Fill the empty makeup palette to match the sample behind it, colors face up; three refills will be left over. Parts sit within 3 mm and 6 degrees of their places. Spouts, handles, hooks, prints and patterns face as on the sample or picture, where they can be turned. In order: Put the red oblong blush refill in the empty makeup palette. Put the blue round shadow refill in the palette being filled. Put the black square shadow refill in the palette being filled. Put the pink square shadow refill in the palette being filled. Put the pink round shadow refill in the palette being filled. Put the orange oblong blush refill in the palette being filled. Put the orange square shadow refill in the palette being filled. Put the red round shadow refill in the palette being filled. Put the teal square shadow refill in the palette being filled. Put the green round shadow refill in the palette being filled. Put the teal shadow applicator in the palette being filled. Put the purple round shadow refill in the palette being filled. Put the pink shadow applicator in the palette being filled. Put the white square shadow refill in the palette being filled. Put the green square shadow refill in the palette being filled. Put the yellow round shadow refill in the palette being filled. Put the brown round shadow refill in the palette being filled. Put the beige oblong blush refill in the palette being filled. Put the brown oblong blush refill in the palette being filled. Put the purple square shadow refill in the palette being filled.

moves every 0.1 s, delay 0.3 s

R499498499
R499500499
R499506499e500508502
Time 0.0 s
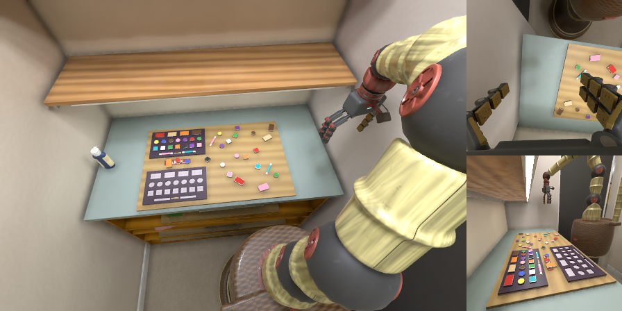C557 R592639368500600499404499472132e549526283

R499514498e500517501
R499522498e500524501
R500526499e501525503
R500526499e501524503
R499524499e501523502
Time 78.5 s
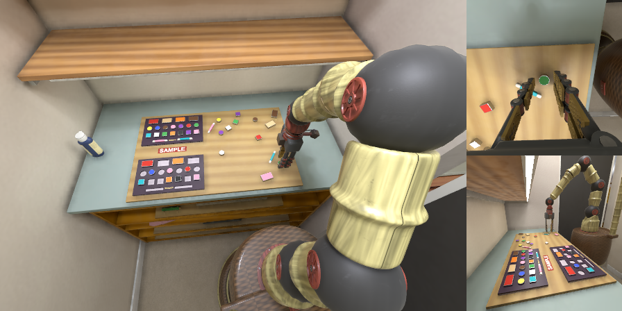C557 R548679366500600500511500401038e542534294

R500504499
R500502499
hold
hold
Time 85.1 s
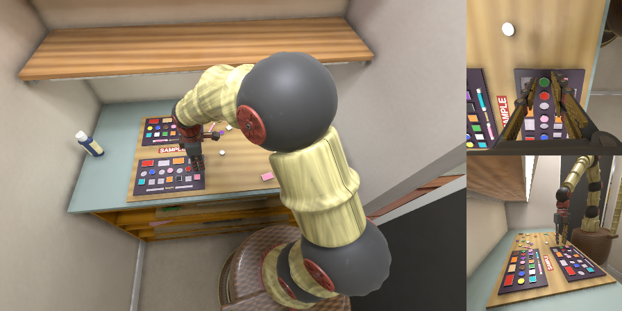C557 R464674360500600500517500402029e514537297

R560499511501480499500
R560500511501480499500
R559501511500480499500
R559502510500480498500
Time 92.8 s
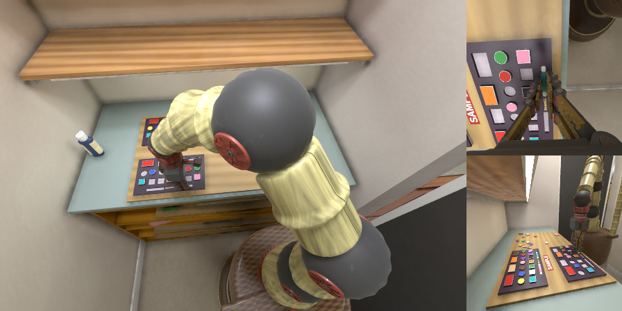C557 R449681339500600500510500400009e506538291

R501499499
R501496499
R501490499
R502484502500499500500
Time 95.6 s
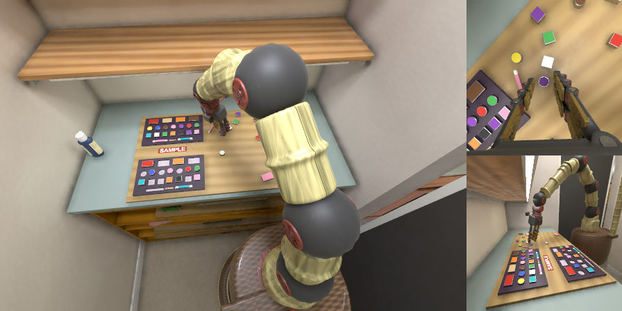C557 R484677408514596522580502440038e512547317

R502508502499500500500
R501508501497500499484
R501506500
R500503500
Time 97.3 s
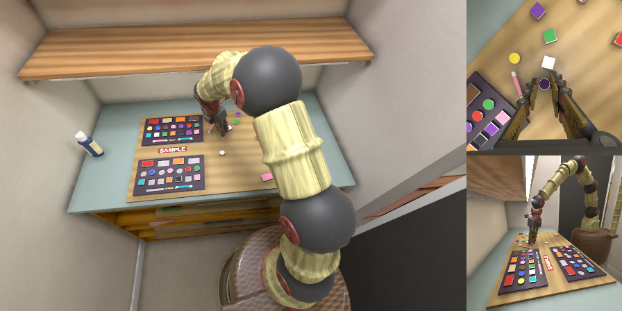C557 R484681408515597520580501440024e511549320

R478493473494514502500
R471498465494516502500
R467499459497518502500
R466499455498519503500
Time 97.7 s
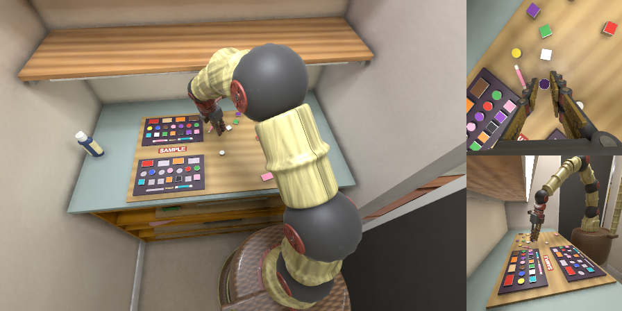C557 R480674403515597520573503432024e511545315

R467498455498518503500
R467498456498518502500
R466499456498519502500
R466500456498519502500
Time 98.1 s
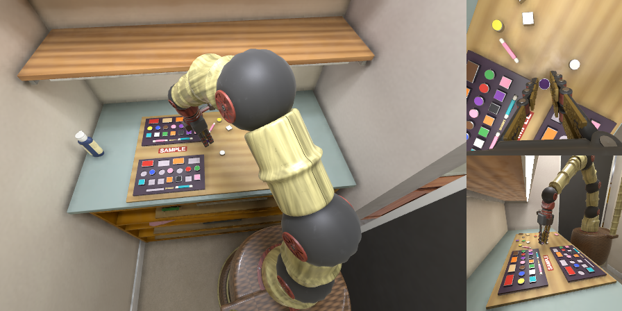C557 R468674389517598514557502418024e506544310

R467499457498518502500
R471501461498517501500
R475503467498515501500
R482505476499512500500
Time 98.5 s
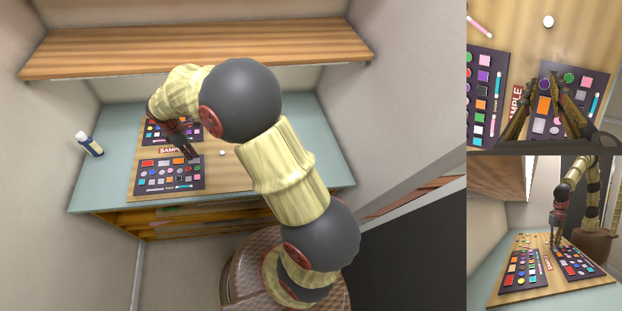C557 R453674370517598507532502405024e501544305

R489504485499508500500
R495501493499505501500
hold
hold
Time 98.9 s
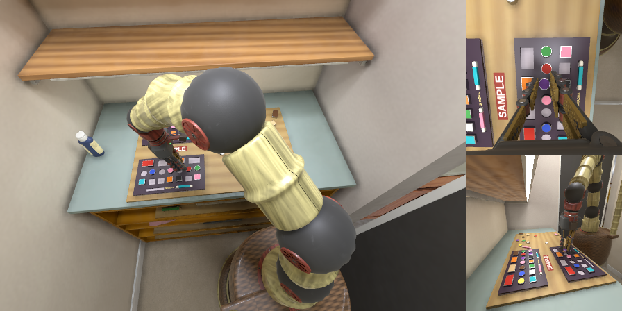C557 R444676358519598503513500401024e496545302

hold
hold
R501501500
R501503500
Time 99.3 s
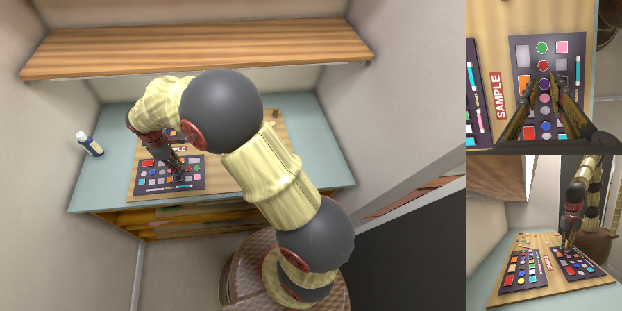C557 R443677357518598501510500400024e495545302

R502505500
R502506499501499500500
R502505499
R503502499
R502500500
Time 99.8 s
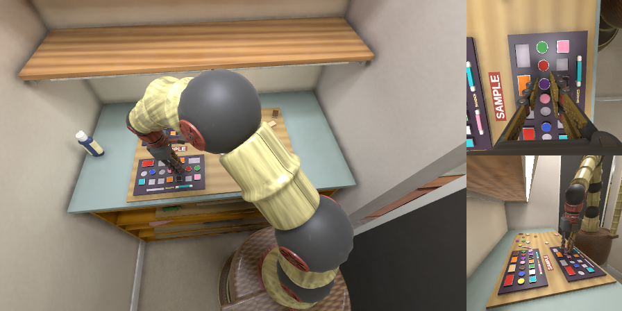C557 R443678358518598501510500400024e494546302

hold
hold
R502499499
hold
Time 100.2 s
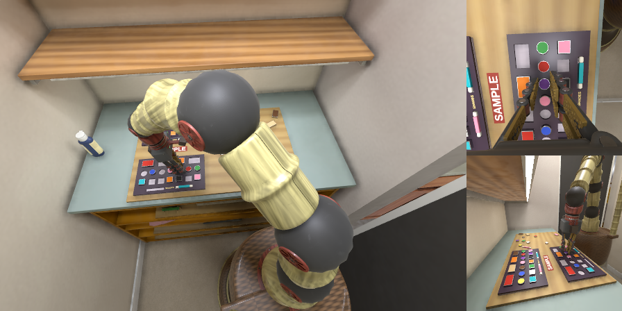C557 R443680358518598502511500401024e494546302

hold
R502499499500501500510
R502499499500501500506
hold
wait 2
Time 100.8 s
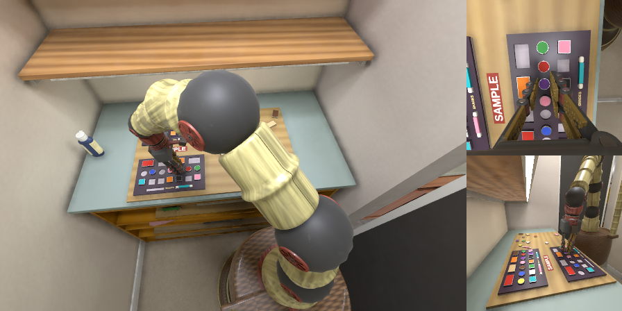C557 R443680358517598502510501401024e494546302

hold
hold
hold
R500494499
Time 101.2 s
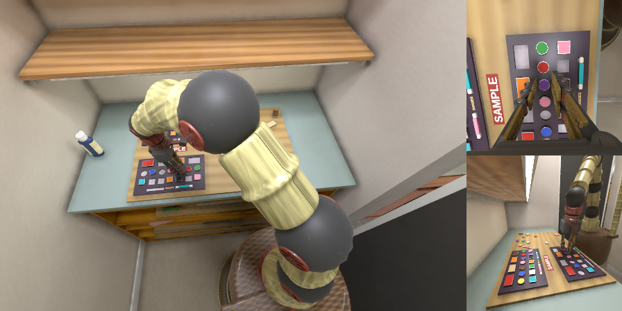C557 R443680357518598502510500401030e494546303

R501488499
R502483502500498500500
R505482506500495500500
R508486514501491500488
R512492523502487500500
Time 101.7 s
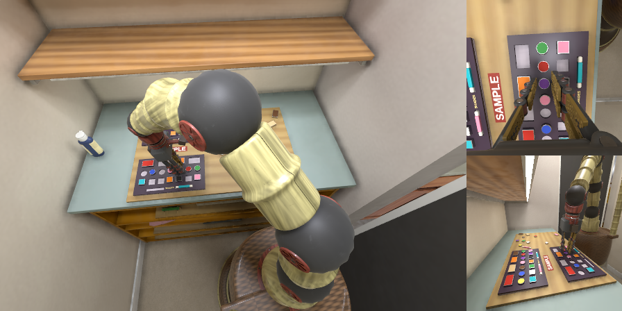C557 R443679357518598502510500401030e495546302

R517497531502483499500
R520498537502481499500
R522498540503480498500
R522498541504480498500
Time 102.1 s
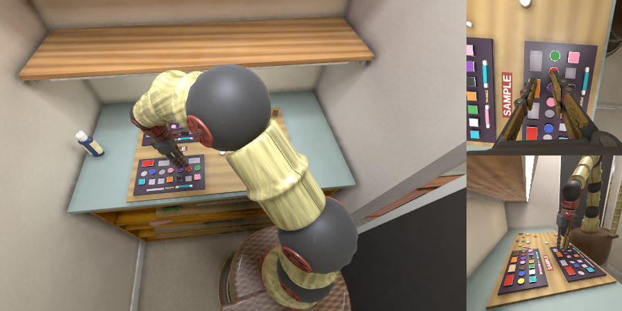C557 R446674363517598505521501402030e497544302

R522499540504480498500
R522499541504480498500
R523499541503480497500
R523498541503480496500
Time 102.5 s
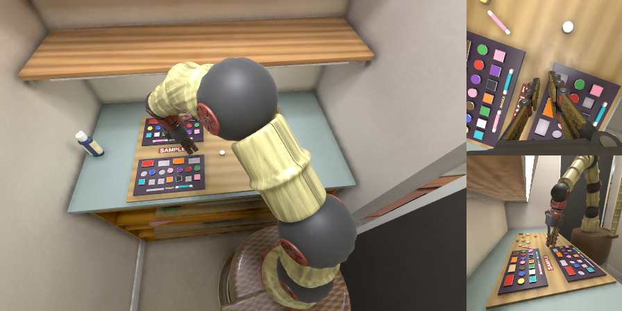C557 R454674381517598514550504413018e500545307

R522499541504480496500
R522500541504479496500
R520502538505480496500
R518502533506482496500
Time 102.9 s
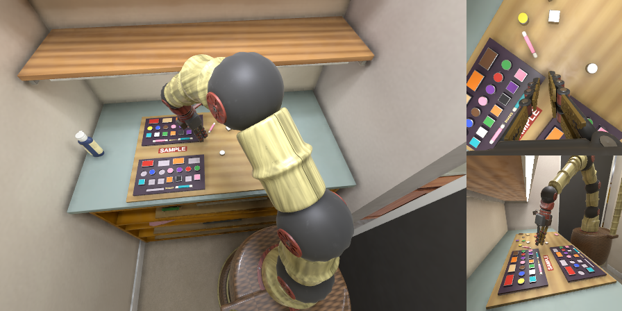C557 R462674395516597520569504428018e503546312

R514503525507486496500
R510503516505489497500
R506503509503493498500
R503501503501497499500
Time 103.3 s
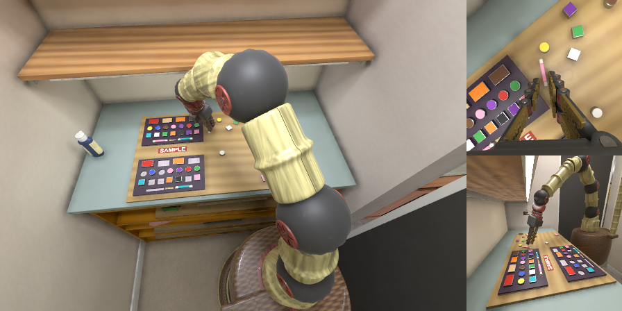C557 R470676412514594530588503452018e506549317

hold
hold
hold
hold
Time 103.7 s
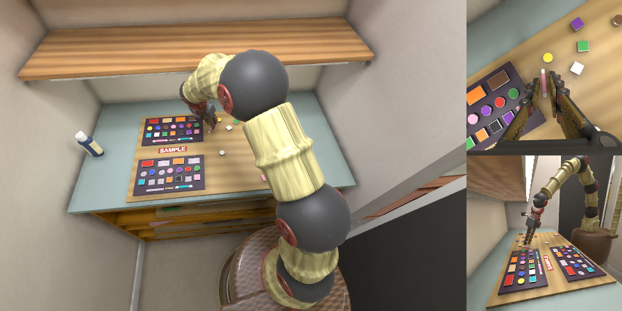C557 R472677415514593535591502459018e506550319

hold
R502503501498498501500
R502507503497495501500
R502510503497496501500
R501509501497498500500
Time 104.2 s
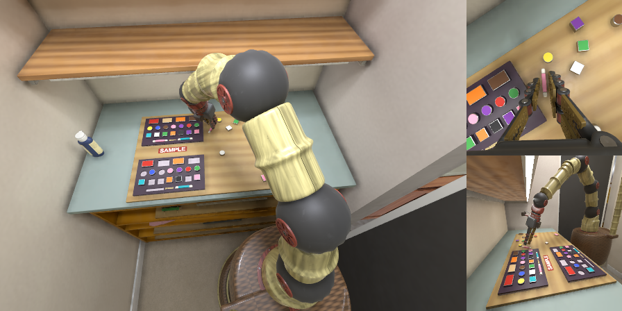C557 R472677415513593535591502459018e506550319

R501507499497500500500
R501504499498500500500
hold
hold
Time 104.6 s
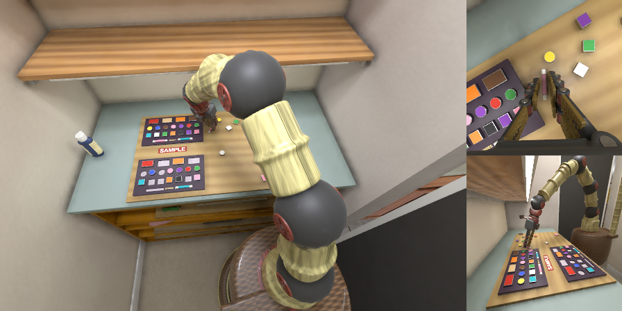C557 R472681416511594531593501463018e506552322

R501498499500500500489
hold
hold
hold
hold
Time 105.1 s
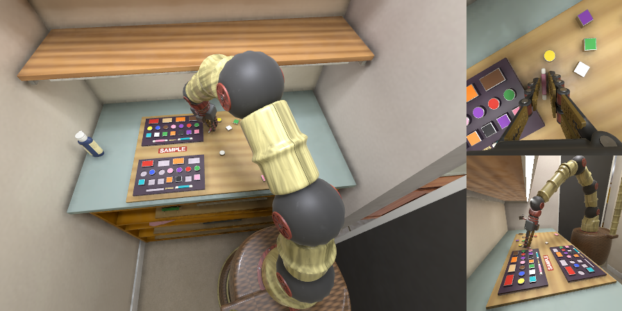C557 R472682416512595529593500463018e506553323

hold
R501497499
R501491499503500501497
R501484498505501501500
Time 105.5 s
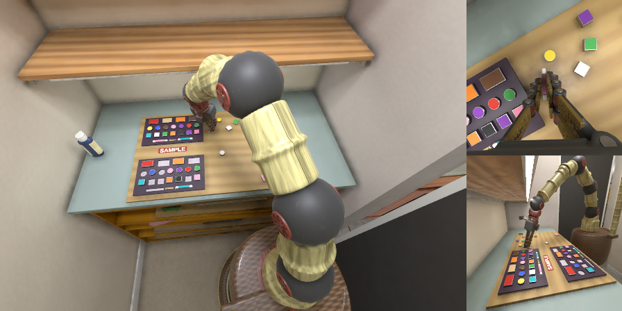C557 R472682416512595529593500463009e506553323

R498480493505503501500
R494481486502506501500
R486486477497510502500
R480490468493514503500
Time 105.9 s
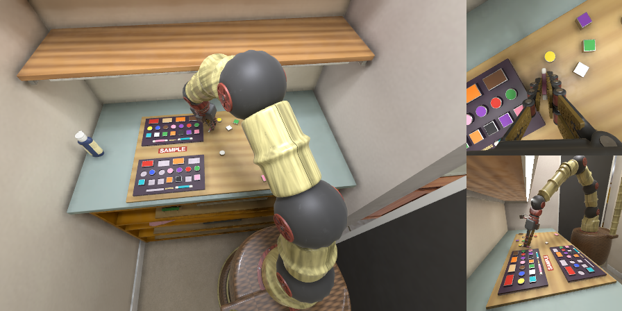C557 R472680416511594532593502463009e507551321

R474495459493516503500
R470497452495518503500
R468498448496518502500
R468498448497519502500
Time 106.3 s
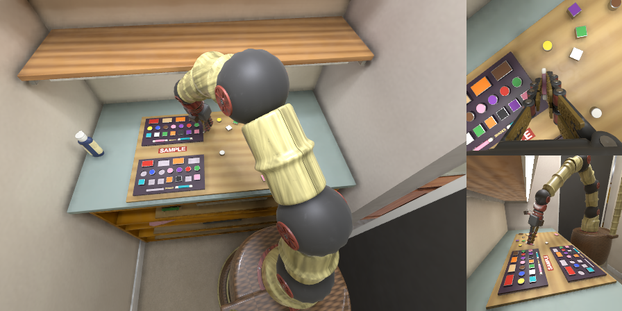C557 R467674408513595529587503451009e505548316

R469499448497519502500
R469500449497519502500
R469499449497519502500
R469499448498519501500
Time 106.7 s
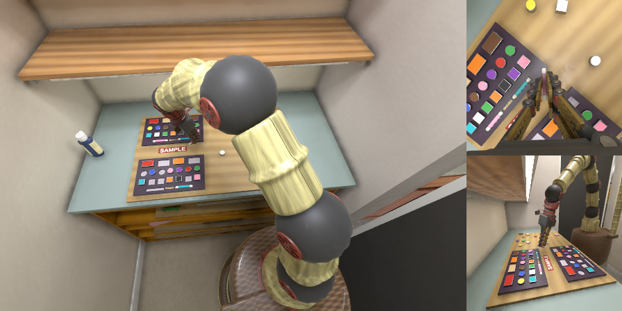C557 R454674389516596521573503431009e500546309

R469498448498518501500
R469498448498518501500
R469498448498519501500
R469499449498519500500
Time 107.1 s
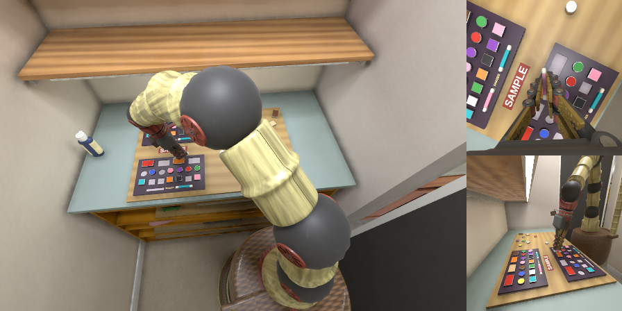C557 R443674371519597515555502416009e494546303

R472502455498517500500
R476504462499515500500
R484504472499512500500
R490503482499509500500
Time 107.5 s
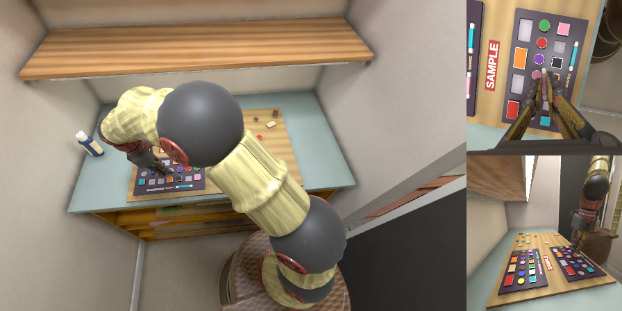C557 R429674349522597508529501404009e488547297

R497502491
hold
R501498499
hold
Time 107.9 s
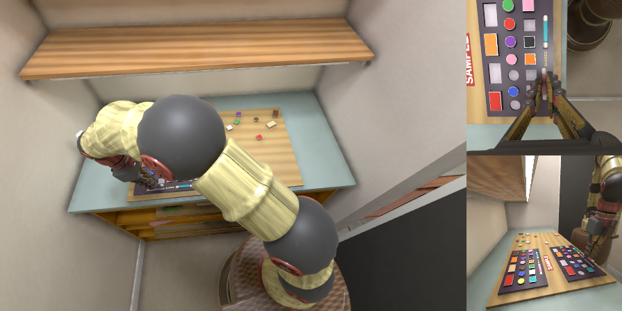C557 R422675337524597504513501401009e483549294

hold
hold
hold
hold
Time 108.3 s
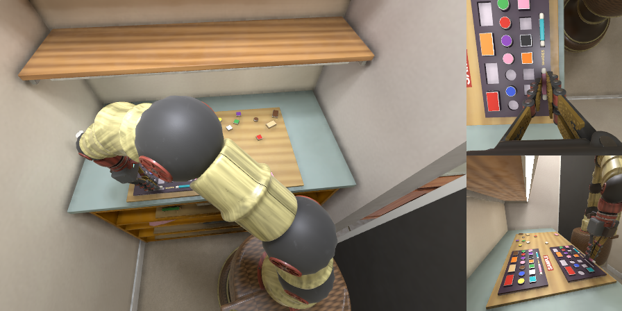C557 R421676336524597503511500401009e482549294

R502498500
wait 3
R501502499
R501506499
R501508499
R501506500
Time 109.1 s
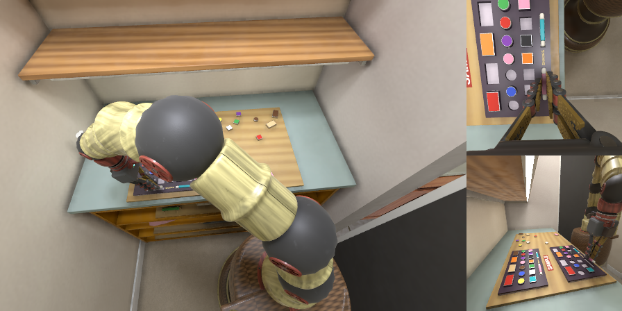C557 R422676336524597503511500401009e482549294

R502503500
R504502500
hold
R503501499
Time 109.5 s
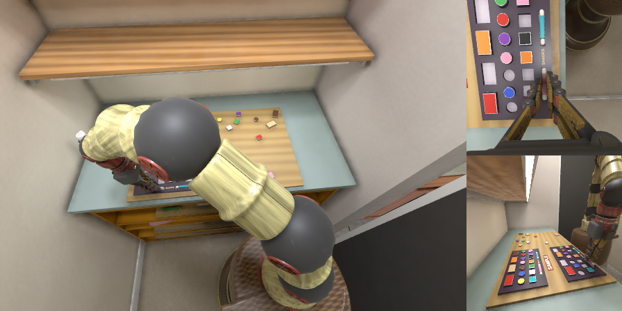C557 R422679336524597503511500401009e481550295

hold
hold
R503497499
R503494499
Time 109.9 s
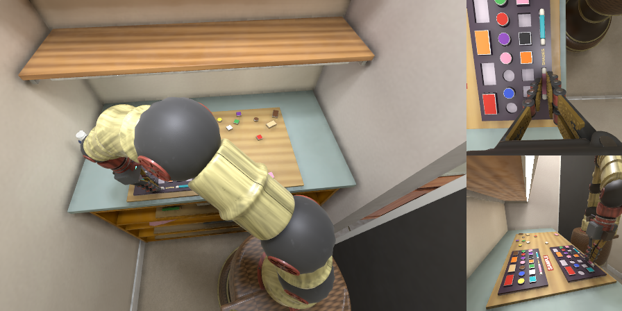C557 R422680337523597503511500401009e481550295

R501494499500499500500
R499496499
R499500499500499500500
R500502500
R502502500
